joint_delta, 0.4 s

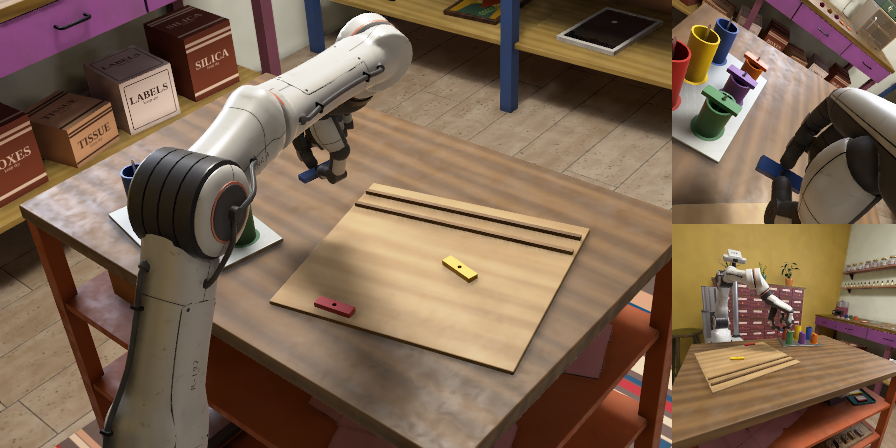R joints -6 22 77 16 78 -96, 662 202 123, 2 5 -100, 36 93 6, 3, tips 24 49 154, 26 82 156, 9 64 89, -15 61 79, -31 60 72. Torso joints 351. Base. Camera -312 -599 902, 64 51 -57, 57 -82 -10

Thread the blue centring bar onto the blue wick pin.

R403480515506437602497t501508497i501492496m500499501r500501500l501500500 B500500500
